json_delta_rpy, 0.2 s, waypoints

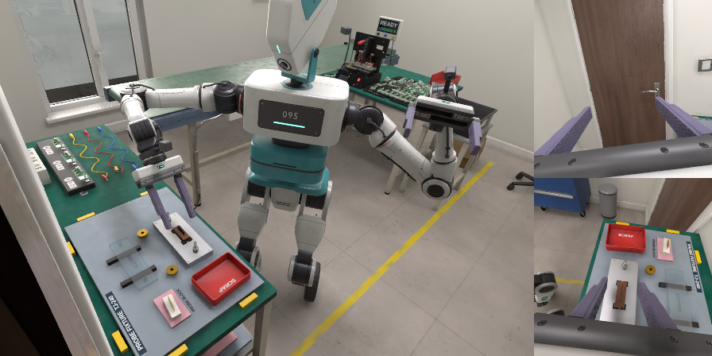R 475 -231 96, 35 51 -79, 82 -57 0, 62. L 371 363 405, 98 -20 -7, -19 -98 2, 128. Base. Camera 1069 112 716, -80 -15 -58, -23 97 7

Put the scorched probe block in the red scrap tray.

{"right": {"position": {"x": 0.5, "y": -1.9, "z": -40.0}, "rotation": {"roll": -0.3, "pitch": 0.1, "yaw": 0.1}, "grip": 0.30}, "left": {"position": {"x": -0.6, "y": 0.7, "z": 0.2}}}
